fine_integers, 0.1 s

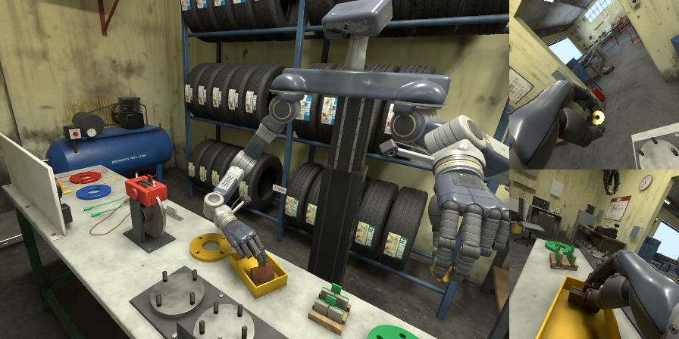R 426 -80 868, -1 64 -77, 48 67 56, 0, tips 15 39 124, 24 54 126, 6 53 126, -10 42 56, -22 42 51. L 604 290 1153, 44 7 -90, -89 -12 -44, 19, tips 15 -30 124, 23 -64 125, 6 -63 125, -10 -43 56, -22 -42 51. Base. Camera 983 219 1379, -80 -49 -34, -53 84 5
42559,-7982,86794,-6907,-27136,-9824,0,1524,3937,12437,2362,5385,12589,632,5302,12552,-1010,4243,5610,-2197,4214,5094,60374,29049,115266,-20784,18145,-4172,1856,1479,-2984,12423,2347,-6398,12525,590,-6283,12483,-1000,-4286,5601,-2178,-4176,5106,0,0,0

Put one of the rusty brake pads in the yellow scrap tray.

42231,-8432,86276,-6809,-27101,-10259,0,1710,5507,11849,2168,4580,12244,526,4542,12167,-1061,4192,5672,-2144,4173,5119,60344,29024,115277,-20785,18146,-4179,369,1704,-4392,12017,2216,-5527,12259,624,-5750,12260,-1011,-4312,5579,-2140,-4177,5107,2,-10,1
